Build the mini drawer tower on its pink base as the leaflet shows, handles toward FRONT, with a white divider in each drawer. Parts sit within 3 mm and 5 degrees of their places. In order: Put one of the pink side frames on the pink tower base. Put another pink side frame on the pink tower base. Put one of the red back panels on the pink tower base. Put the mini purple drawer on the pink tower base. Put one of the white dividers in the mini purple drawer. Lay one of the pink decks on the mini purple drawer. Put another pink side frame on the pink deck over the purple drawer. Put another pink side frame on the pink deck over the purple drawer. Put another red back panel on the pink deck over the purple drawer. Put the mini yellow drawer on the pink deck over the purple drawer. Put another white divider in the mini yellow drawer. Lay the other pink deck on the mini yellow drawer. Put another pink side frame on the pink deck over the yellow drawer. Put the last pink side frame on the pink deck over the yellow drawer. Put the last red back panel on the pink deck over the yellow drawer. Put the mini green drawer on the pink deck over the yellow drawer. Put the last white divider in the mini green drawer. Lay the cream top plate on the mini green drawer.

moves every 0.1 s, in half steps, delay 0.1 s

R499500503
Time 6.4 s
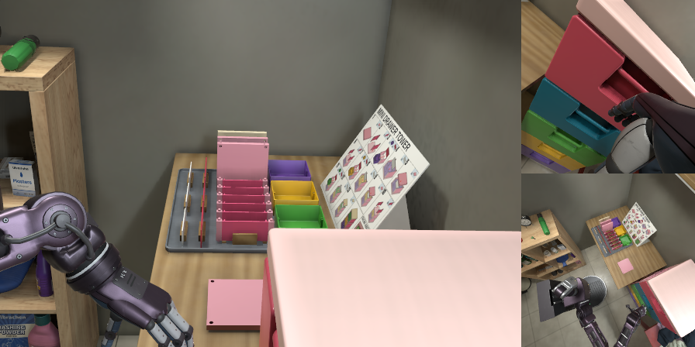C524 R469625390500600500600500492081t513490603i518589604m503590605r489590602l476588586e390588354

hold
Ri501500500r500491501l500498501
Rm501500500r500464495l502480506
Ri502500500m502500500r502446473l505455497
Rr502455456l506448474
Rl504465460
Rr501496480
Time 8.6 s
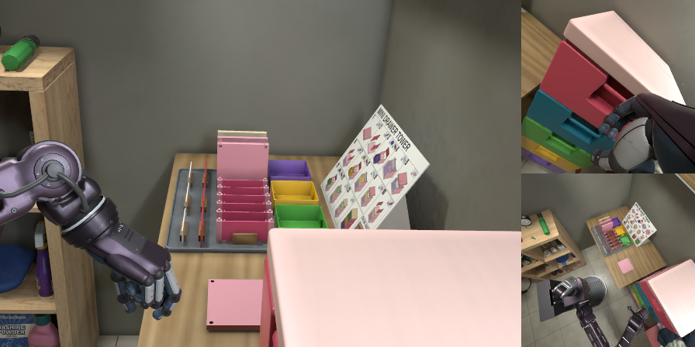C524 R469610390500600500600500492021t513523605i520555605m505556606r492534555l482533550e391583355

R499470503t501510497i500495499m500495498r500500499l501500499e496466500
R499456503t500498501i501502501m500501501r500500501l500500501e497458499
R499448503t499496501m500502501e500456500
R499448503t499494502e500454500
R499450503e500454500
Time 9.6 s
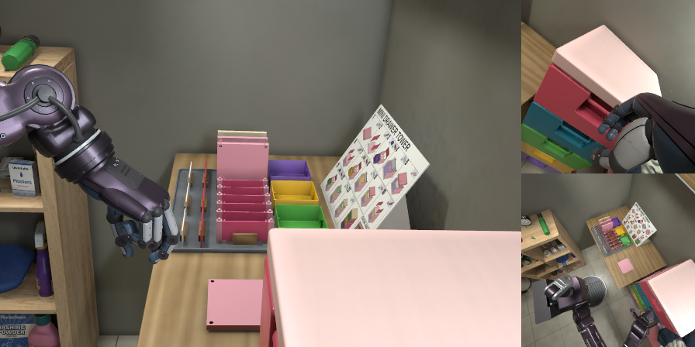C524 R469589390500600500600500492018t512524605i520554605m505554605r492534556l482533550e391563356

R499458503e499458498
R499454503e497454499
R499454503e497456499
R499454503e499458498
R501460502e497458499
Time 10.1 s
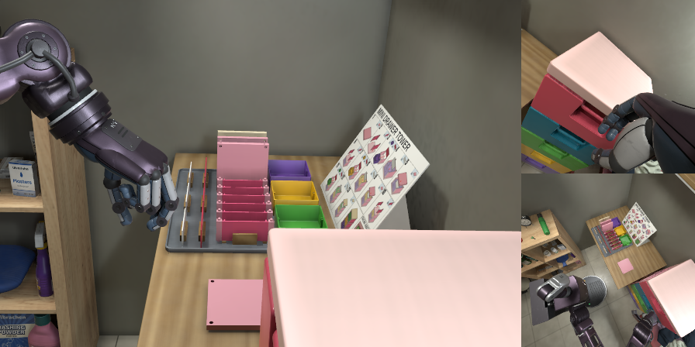C524 R469578390500600500600500492018t512524605i520554605m505554605r492534556l482533550e391552355

R501472502e497464497
R499486503
hold
hold
hold
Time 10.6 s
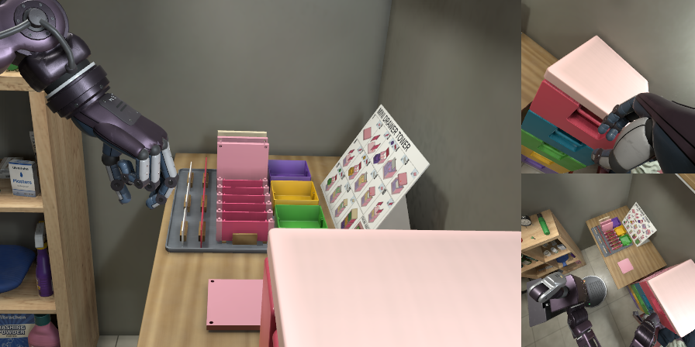C524 R469572390500600500600500492018t512524605i520554605m505554605r492534556l482533550e391545355

hold
B501502502
B504509511
B508520524
B512533538
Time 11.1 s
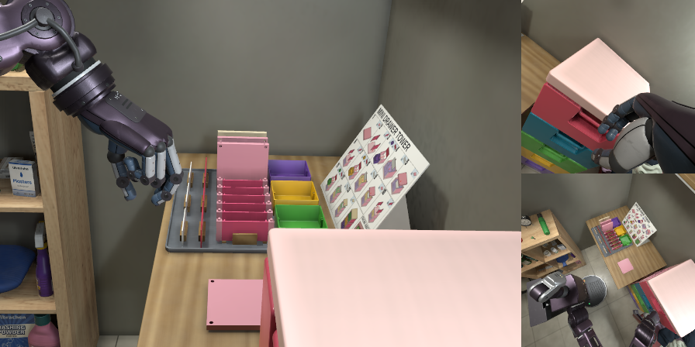C524 R471572394500600501600500494018t512524605i520554605m505554605r492534556l482533550e393545357

B515543550
B517552560
B519556565
B520559569
B520559569
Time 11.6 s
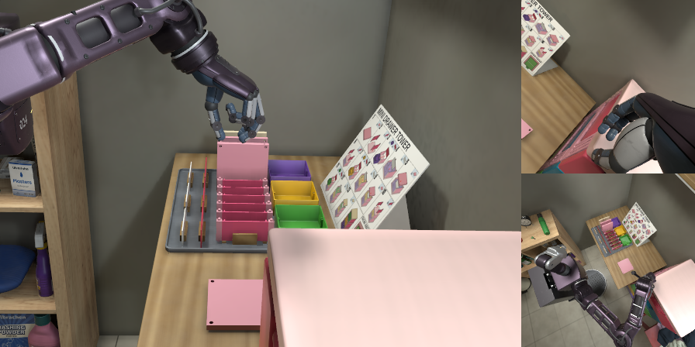C524 R495572447500600500599500515018t512524605i520554605m505554605r492534556l482533550e424545390

B519557566
B517551558
B514542549
B511532538
B508521525
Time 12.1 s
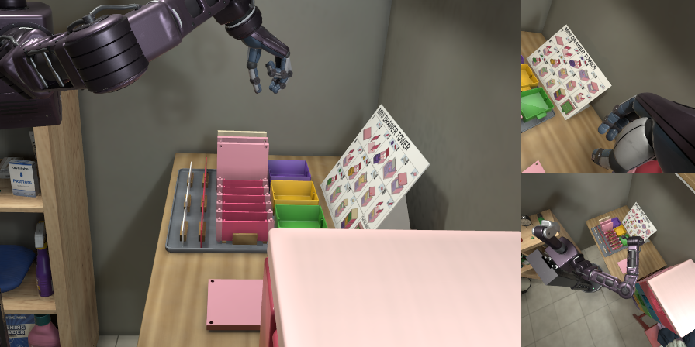C524 R507572506500600499593501537018t512524605i520554605m505554605r492534556l482533550e450545436

B504510512
hold
hold
hold
hold
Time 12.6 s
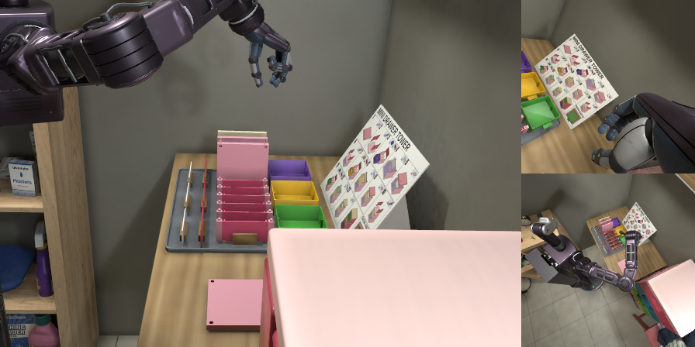C524 R507572512500600500592500540018t512524605i520554605m505554605r492534556l482533550e454545446

hold
hold
hold
hold
R495524513497490497500
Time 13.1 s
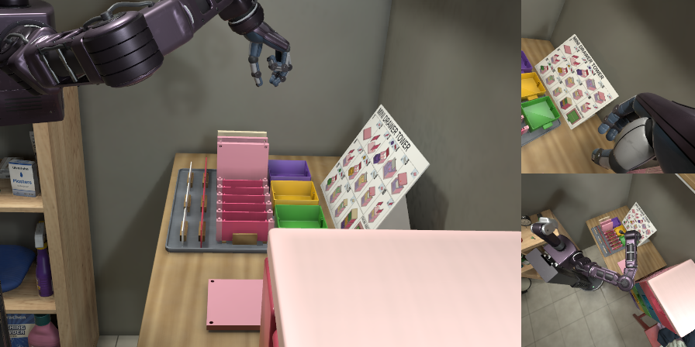C524 R507572513500600500592500540018t512524605i520554605m505554605r492534556l482533550e455545446

R492554527495478493500
R490586539492466490500
R489606546490460487500
R487618551489456485500
R485620552491454484500e522528517
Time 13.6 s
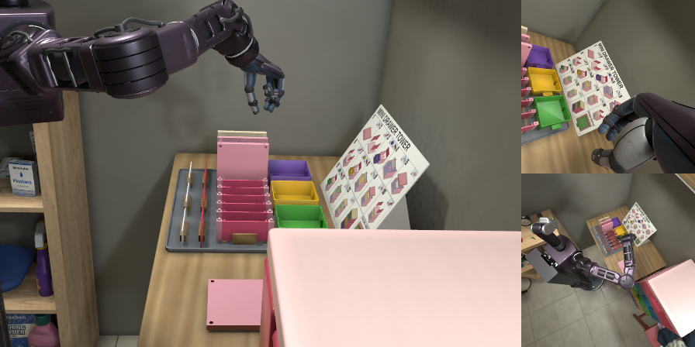C524 R506591521508600494579497561018t512524605i520554605m505554605r492534556l482533550e457550447

R485620552493452483500e524524520
R485618552493452483500e529528527
R487618551493454483500
R486620549495454483500
R486620549499454481500
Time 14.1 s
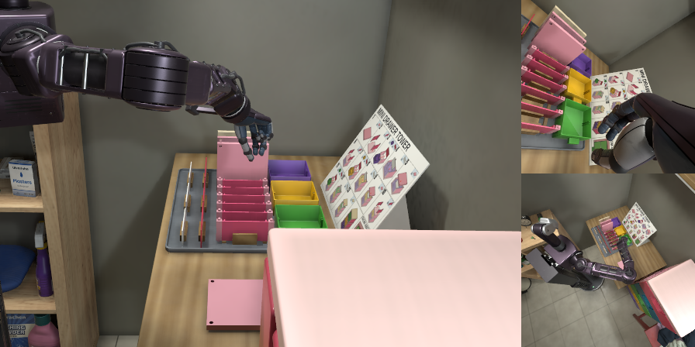C524 R503621533525597494547493588018t512524605i520554605m505554605r492534556l482533550e464557453

R486620549499454481500
R485618547499454481500
R485618547501454482500
R489612541502460484500
R490602532501468487500
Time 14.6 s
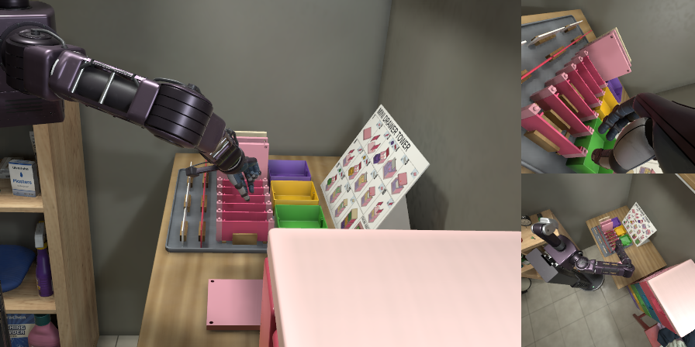C524 R500651546539592506508490599018t512524605i520554605m505554605r492534556l482533550e471575464

R493572520499482492500
R497542508500492496500
R498518501
hold
R500500500
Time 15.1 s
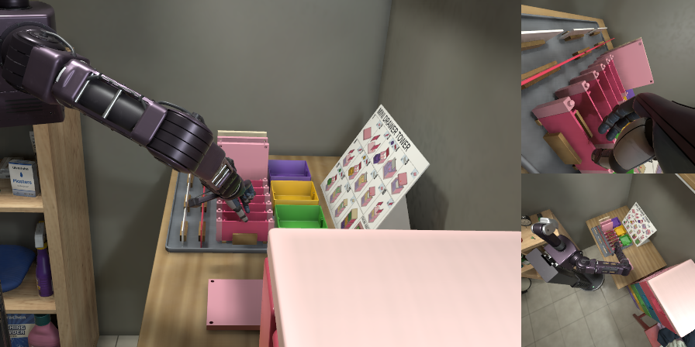C524 R499665549543590512495489599018t512524605i520554605m505554605r492534556l482533550e471588469

hold
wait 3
R497498503
hold
hold
hold
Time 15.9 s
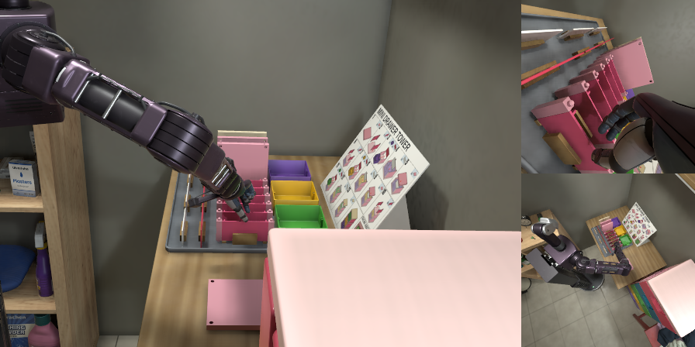C524 R499665550543590512495489599018t512524605i520554605m505554605r492534556l482533550e471588469

R500514500
R500532500
R501542502
R501540502
R500524500499502498500
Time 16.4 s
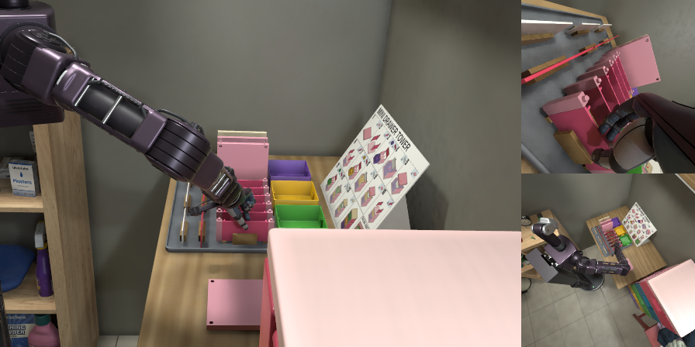C524 R500671550543590512495490599018t512524605i520554605m505554605r492534556l482533550e470592470

hold
hold
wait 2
Rt500506500i500495500m500495500
hold
Rt500506500i500495500m500495500
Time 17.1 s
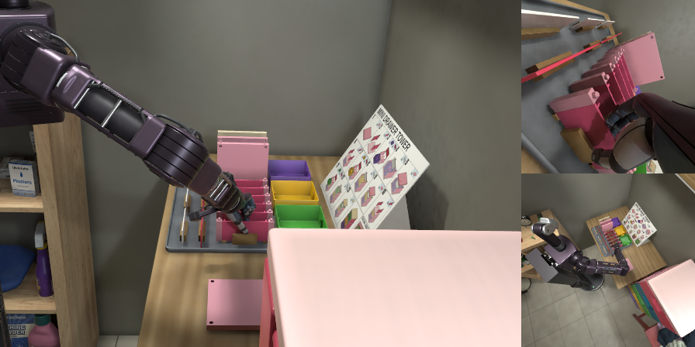C524 R500673549543589511496490599017t512525605i520554605m505554605r492534556l482533550e469595471

Rt500505500i500495500m500495500
Rt500505500i500495500m500495500
Rt500505500i500495500m500495500
Rt500505500i500495500m500495500
Rt500504498i499498499m500498499r500500499l501500499
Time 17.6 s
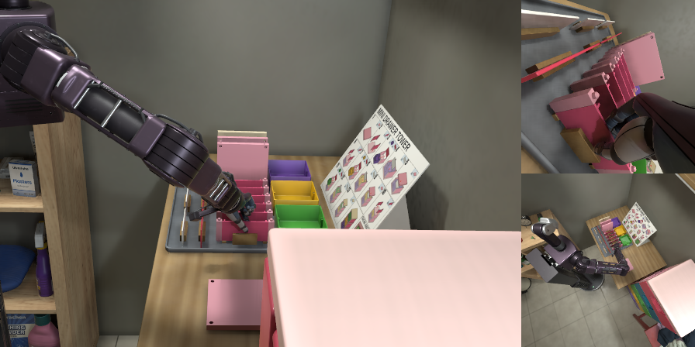C524 R500673549543589511496490599001t513532605i520546606m505546606r492534556l482533550e469595471

Rt501508496i498497498m500497497r500500497l501500498
hold
R499486503t501510497i499495499m500495498l501500498
R499462503r500500498l500500498
R498428501r500500498
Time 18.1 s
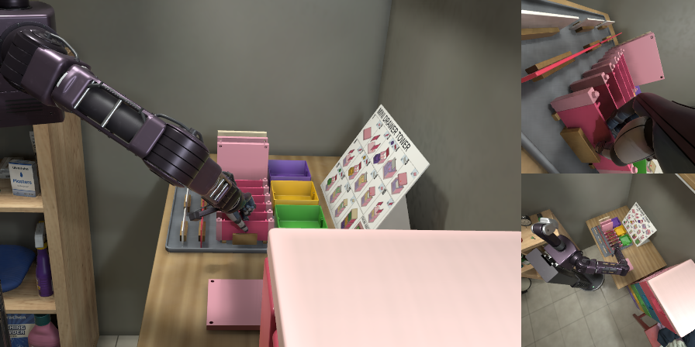C524 R500672549543589511496490599000t513533604i520545605m506545605r492534553l482533548e469594471

R498392501e520408485
R498398501m499495498r500500498l500500498e516410487
R498442501
hold
R498498501r500501498l500501499
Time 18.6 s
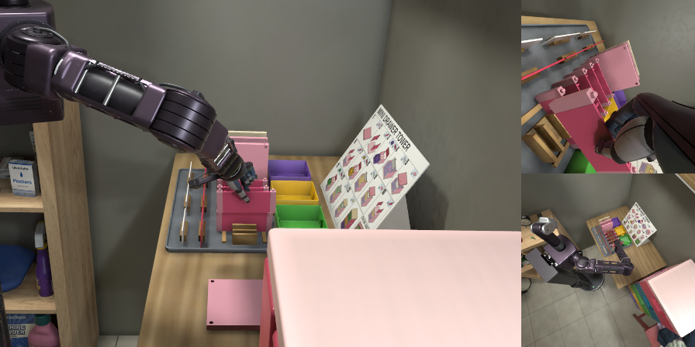C524 R499653549544589511496490599000t512533605i520544606m506545606r492534551l482533546e472578468

hold
hold
R499498503e495510493
Re488526488
Re483532481
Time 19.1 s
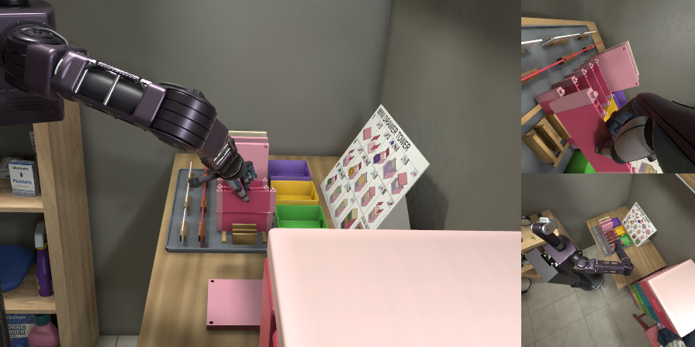C524 R500653550543589511496490599000t512533605i520544606m506545606r492535549l482534545e472578467

Re481534482
Rr500501499l500501499e480538483
Re476544484
Re474546485
Re473546487
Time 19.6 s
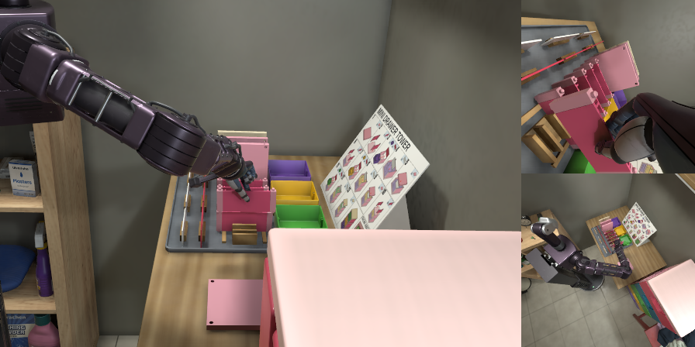C524 R500653550543590511496490599000t512533605i520544606m506545606r492535548l482535544e468588463

Re472548490
Re469552493
Re468552496
Re466556501
Re465554504
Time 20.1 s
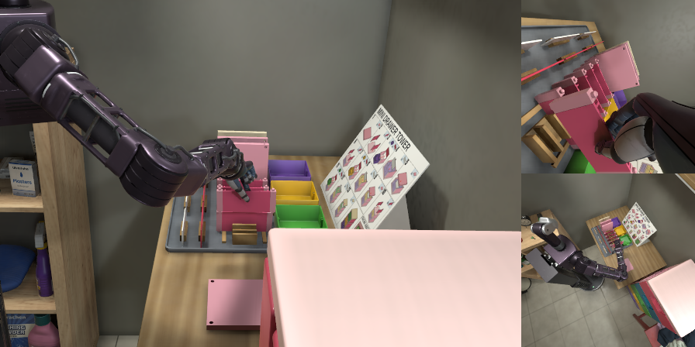C524 R500653549543590511496490599000t512533605i520544606m506545606r492535548l482535544e460600461

hold
hold
hold
hold
R500502474497500508500e498488484
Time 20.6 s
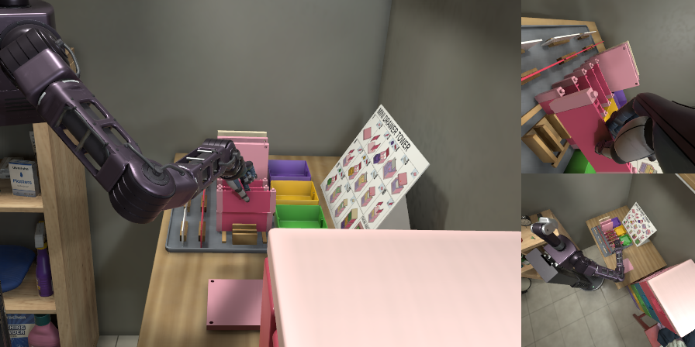C524 R500653549543589511496490599000t512533605i520544606m506545606r492535548l482535544e456607462

R501506445494500518500
R502510412492500527500
R503512393492498534500
R503514382498498531500
R502516380501500523500
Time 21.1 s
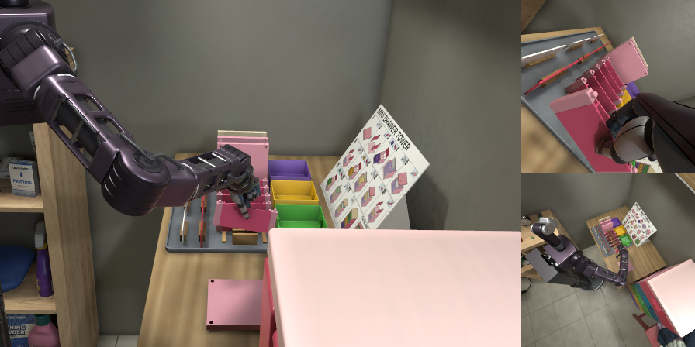C524 R500655530525597507497494600000t512533605i520544606m506545606r492535548l482535544e455599454

R500516376506500515500
R499516379508500508500
R497516380510500498500
R497516380509500490500
R497518378505498481500
